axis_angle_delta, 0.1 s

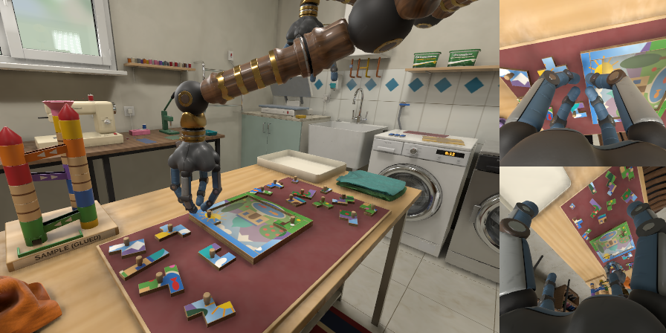R 599 -400 440, 0 0 -100, 0 100 0, 195, tips 0 -110 179, 109 0 179, 0 109 179, -109 0 179. L 708 26 83, 0 0 -100, 39 -92 0, 22, tips 0 21 179, 21 0 179, 0 -21 178, -21 0 179. Camera 261 460 388, 51 -80 -30, -84 -54 3

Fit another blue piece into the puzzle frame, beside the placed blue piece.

right position: 0.1 0.1 0.0; rotation: -0.51 0.86 -0.05 0.1
left position: 1.9 4.4 -0.4; rotation: 0.01 0.00 -1.00 11.7; thumb: 0.0 0.0 0.0; middle: 0.0 0.0 0.0; ring: 0.0 0.0 0.0
